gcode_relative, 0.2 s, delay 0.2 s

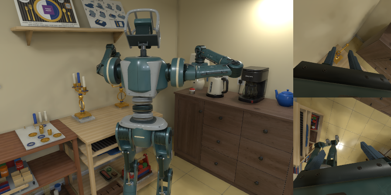R 299 -335 409, 0 0 -100, 0 -100 0, 110. L 685 454 482, 71 0 -71, -1 -100 0, 38. Base. Camera -1156 -332 696, 93 25 -28, 25 -97 -2

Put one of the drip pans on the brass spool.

T2 G91 G1 X0.6 Y-0.4 Z0.8
M100 (base) -12.5 -1.0 2.7
